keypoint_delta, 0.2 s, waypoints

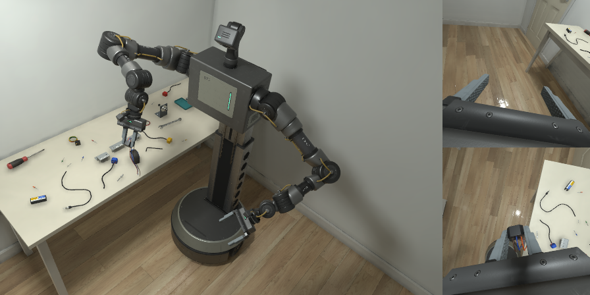R -285 1030 1106, -16 93 -33, -96 -6 29, 31. L 177 1282 855, -79 55 -26, -33 -3 94, 110. Base. Camera 1404, 8 67 74, 99 -12 0

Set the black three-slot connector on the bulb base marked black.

R501500501470498509530502491 L501500500500500500500500500 B442502456
